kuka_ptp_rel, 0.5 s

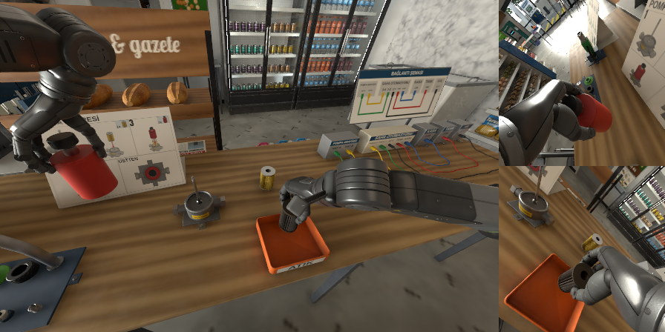R joints 98 59 -79 136 -117 79 -118, 431 -162 119, -1 0 -100, 96 28 -1, 46, tips 15 17 124, 21 79 125, 4 78 125, -12 70 122, -27 72 109. L joints 152 29 -138 84 112 -111 139, 499 323 279, 0 1 -100, 34 -94 -1, 68, tips 15 -5 125, 21 -88 125, 4 -88 125, -12 -82 121, -27 -84 109. Torso joints 171. Base. Camera 176 -10 500, 76 -10 -64, -11 -99 2

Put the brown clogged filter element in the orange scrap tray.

R: PTP_REL {A1 -4.65, A2 0.26, A3 -2.56, A4 0.28, A5 -6.59, A6 -2.66, A7 1.19}
R: GRIP(31.6)
L: GRIP(53.0)
L: SET_thumb({thumb_x -1.5, thumb_y 0.0, thumb_z 0.1})
